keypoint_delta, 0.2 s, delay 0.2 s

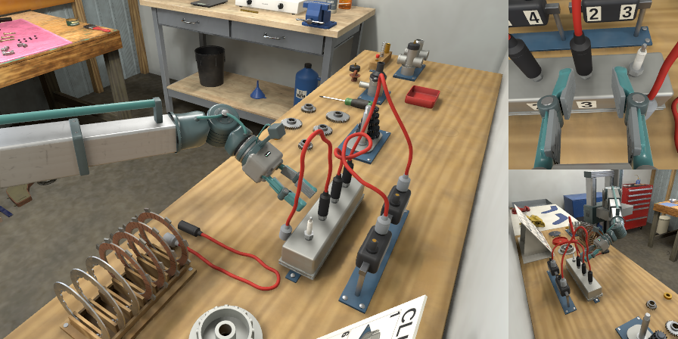R 102 481 584, 75 45 -48, -54 1 -84, 37. Base. Camera 1438, 0 58 82, 100 0 0

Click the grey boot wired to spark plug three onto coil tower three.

R439496466482537516480543518 B500500500
